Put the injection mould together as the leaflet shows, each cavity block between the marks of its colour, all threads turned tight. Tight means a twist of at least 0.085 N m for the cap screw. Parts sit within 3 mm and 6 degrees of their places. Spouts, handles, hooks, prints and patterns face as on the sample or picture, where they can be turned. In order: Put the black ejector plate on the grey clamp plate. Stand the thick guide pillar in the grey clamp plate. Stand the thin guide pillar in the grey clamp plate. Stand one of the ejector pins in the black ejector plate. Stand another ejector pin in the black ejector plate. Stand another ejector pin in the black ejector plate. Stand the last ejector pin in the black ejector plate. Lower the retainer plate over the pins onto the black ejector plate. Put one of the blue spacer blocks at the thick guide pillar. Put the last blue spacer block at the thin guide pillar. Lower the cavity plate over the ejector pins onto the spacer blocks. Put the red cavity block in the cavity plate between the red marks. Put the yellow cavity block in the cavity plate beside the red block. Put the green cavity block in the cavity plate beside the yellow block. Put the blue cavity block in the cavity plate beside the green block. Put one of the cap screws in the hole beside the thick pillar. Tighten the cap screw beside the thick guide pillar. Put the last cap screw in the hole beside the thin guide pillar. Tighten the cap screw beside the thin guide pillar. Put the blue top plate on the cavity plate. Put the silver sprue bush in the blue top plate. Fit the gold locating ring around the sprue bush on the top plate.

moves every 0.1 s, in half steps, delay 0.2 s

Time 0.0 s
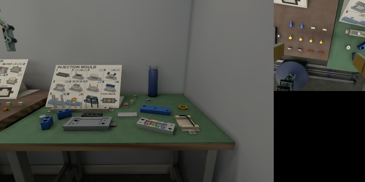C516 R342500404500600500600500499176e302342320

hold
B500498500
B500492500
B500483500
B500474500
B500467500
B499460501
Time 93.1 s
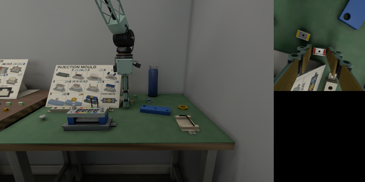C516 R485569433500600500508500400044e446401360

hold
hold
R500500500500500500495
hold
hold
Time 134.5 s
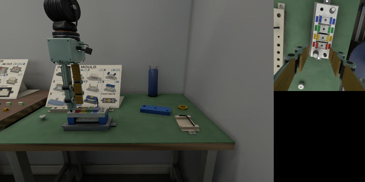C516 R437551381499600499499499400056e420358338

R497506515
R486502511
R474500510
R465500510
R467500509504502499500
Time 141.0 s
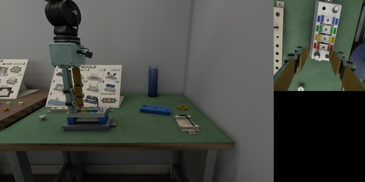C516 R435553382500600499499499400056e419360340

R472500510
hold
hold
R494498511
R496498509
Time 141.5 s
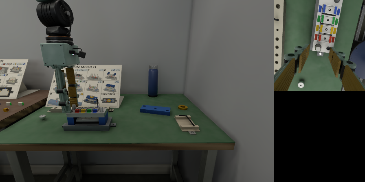C516 R431553382501600498499498400056e415360341

R496494501
R497488495
R496472493
R496458493500498500500
R503470485500484500500
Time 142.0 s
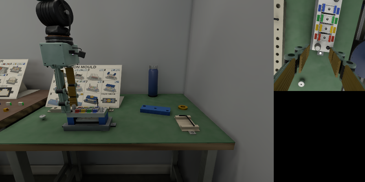C516 R430552382500600500499500400056e415359340

R508488474500470500460
R511498465498462500460
R509502467498458500460
R506502480498444500500
R503500493500428500500
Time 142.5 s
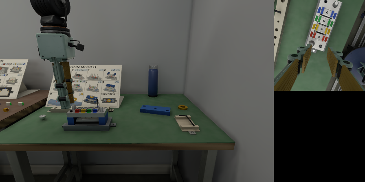C516 R432547375500600500525500403031e416353333

R500500500500420500500
R500502500498418498500
R500502500498424498500
R498512500500452500500
R500524500
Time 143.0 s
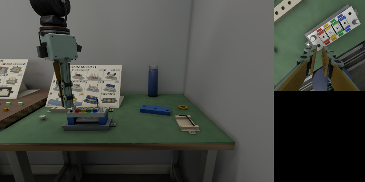C516 R432547374500600500578500437015e416353333

R500528500
R500524500
R500516500
R500510500
hold
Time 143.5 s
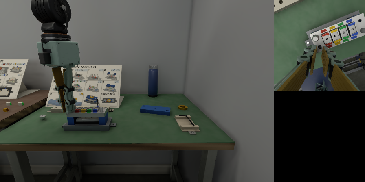C516 R432553374500600500586500449015e418357337

hold
R500500500500500500491
hold
hold
hold
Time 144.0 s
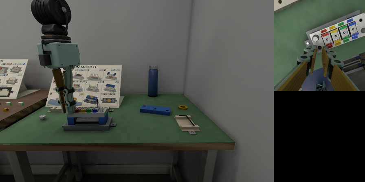C516 R432554374500600500586500449009e418358338

hold
R500500500500500500497
R500500500500502500500
R498500500500516500500
R497500503500530500500
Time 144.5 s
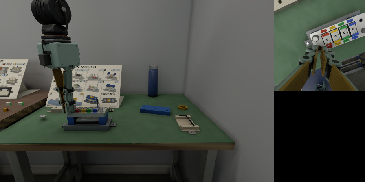C516 R432554374500600500586500449008e418358338

R497500503500538500500
R497500503500540500500
R497500503500538500500
R497500503500536502500
R498500502500530502500
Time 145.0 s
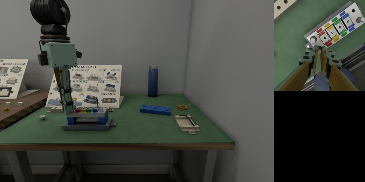C516 R432554374501600500568499427008e417358338

R498500502500526502500
R498500502500518500500
R498500500502512500500
hold
R498500500500504502500
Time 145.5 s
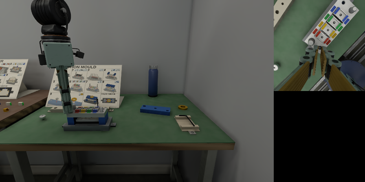C516 R431554375501600500549499413007e417358338

hold
hold
R500500500500500500507
hold
hold
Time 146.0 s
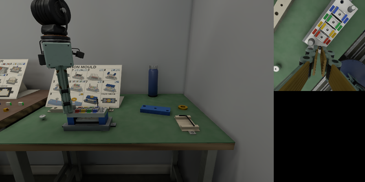C516 R431554375500600500548500412007e417358338

hold
hold
hold
R500500500
hold
hold
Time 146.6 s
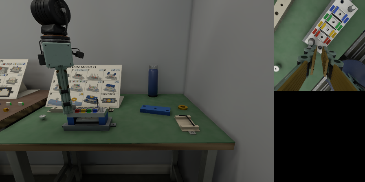C516 R431554375500600500548500412014e417358338

R500500500500486500500
R502500498500470500500
R501500496500464500500
R503500497500464500500
R503500497500462500500
R503500497500462500500
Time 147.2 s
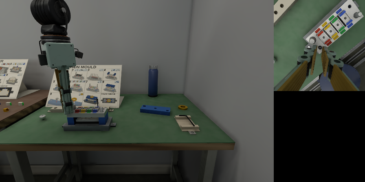C516 R431554374500600500565500424014e417358338

R502500498500464500500
R502500498500466500500
R502500498500478500500
hold
hold
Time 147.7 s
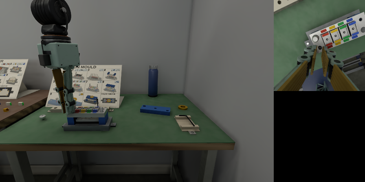C516 R432554374500600500587500450014e418358338

R500500500500500500492
hold
hold
hold
hold
hold
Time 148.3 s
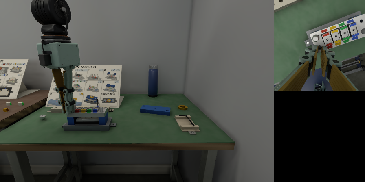C516 R432554374500600500587500451008e418358338

R500500500500504500497
R498500502500516500500
R497500503500532500500
R497500503500540500500
R497500503500540500500
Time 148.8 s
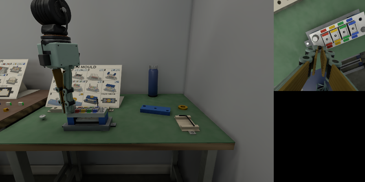C516 R432554374500600500581500441008e418358338

R497500503500540502500
R497500503500538502500
R498500502500534502500
R498500502500526500500
R498500502502518500500
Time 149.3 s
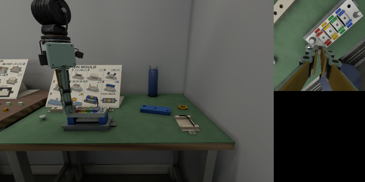C516 R432554375500600499559500419007e417358338

R498500502502512500500
hold
hold
R500500500500502502507
hold
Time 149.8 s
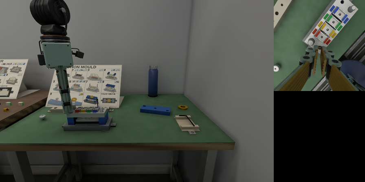C516 R431554375500600500549500413007e417358338

hold
hold
hold
R500500500
hold
hold
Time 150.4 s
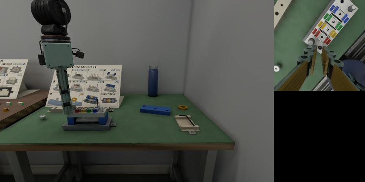C516 R431554375500600500548500412014e417358338

R500486500
R500468502
R505442511
R512426526500500500507
R524430552
R533450575
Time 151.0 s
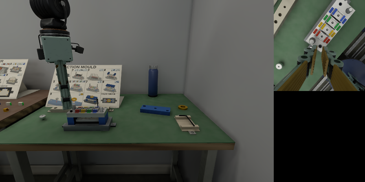C516 R432547376500600500548501412014e416353334

R541478591498498500500
R542498595
R542518597
R542532595
R541546591
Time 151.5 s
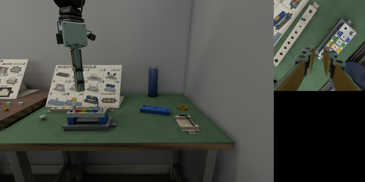C516 R441536397499600499549499413021e418357337

R537556582
R526566564
R518566543
R509554523
R504538507
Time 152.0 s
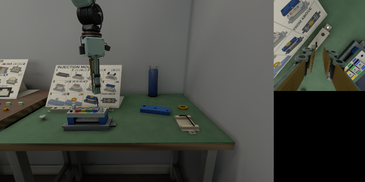C516 R450548417499600497549498413021e423372349

R500518500
hold
hold
hold
R500502500500500500486
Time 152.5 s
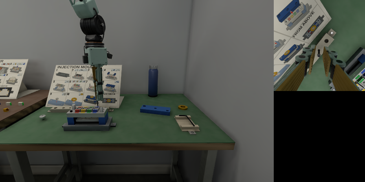C516 R451556420500600499549500413021e425377354

hold
hold
hold
hold
hold
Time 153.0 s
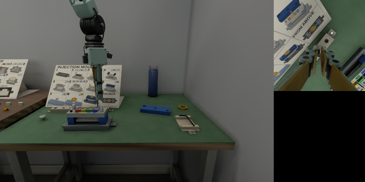C516 R451556420500600500549500413008e425377354

R500500500500500500497
hold
hold
R500488500
R500470500500498500500
